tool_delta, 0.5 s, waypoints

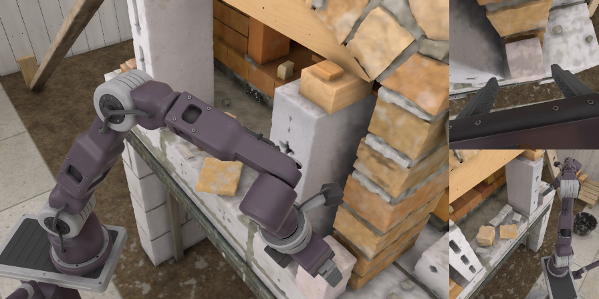R 153 605 402, 39 87 29, 61 -1 -79, 94. Camera 742, 0 66 75, 100 -1 0

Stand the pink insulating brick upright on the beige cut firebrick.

R505506608499506503500
